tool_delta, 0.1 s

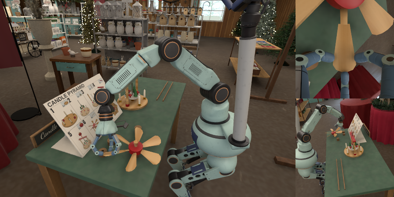R -160 559 523, 8 87 -48, -6 -47 -88, 44, tips 0 -32 134, 27 15 133, -24 14 132. Base. Camera 624, 1 47 88, 100 -2 0

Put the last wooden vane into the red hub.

R502500499498500500485t500522487i474483481m525485481 B500500500
